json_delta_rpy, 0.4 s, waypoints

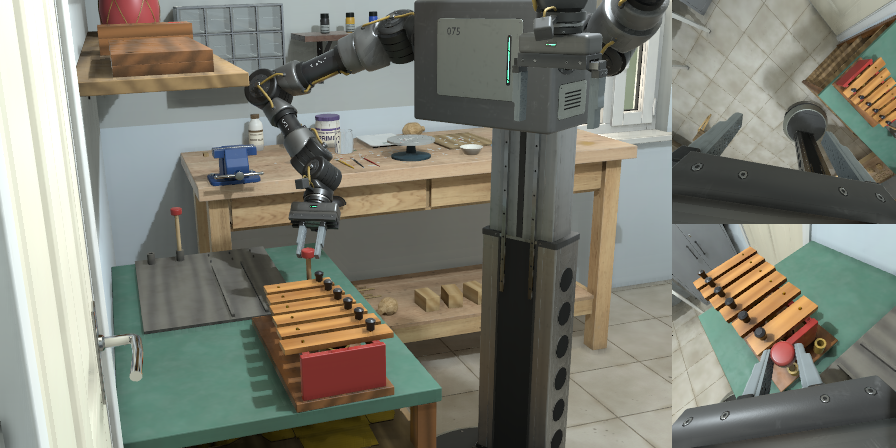R 412 -255 163, 62 38 -69, 52 -85 -1, 31. L 499 389 543, 0 0 -100, 0 -100 0, 110. Base. Camera 1559 967 740, -68 -67 -29, -70 72 -3

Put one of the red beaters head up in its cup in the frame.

{"right": {"position": {"x": 0.0, "y": 0.0, "z": -2.0}, "rotation": {"roll": -0.1, "pitch": 0.2, "yaw": 0.0}, "grip": 0.43}, "left": {"position": {"x": 0.2, "y": 0.2, "z": 0.4}}, "base": {"forward": 0.3, "left": 0.0, "turn_left": 0.0}}
